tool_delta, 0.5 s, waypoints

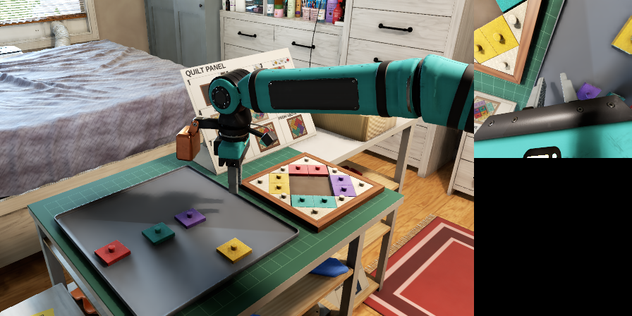R -8 487 828, 0 100 1, -22 1 -97, 30. Camera 1411, 0 45 89, 100 1 0

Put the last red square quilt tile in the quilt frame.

R360656501499499500500
